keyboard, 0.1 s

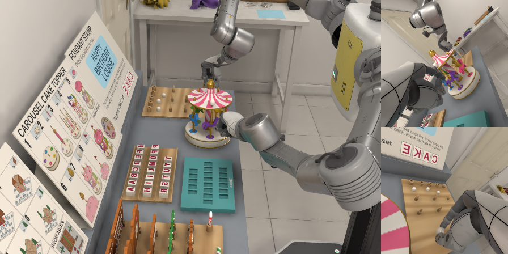R 95 754 1534, -1 100 0, -68 0 73, 3, tips 16 36 134, 17 63 136, 7 48 73, -11 45 65. L 127 759 1193, -28 89 35, 26 42 -87, 0, tips 27 -85 102, 31 -119 131, 5 -44 70, -10 -41 63. Base. Camera 1768, 2 51 86, 100 -3 0

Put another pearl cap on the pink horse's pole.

R> d10 r17 s17 e5 x3 ring 0 1 -1
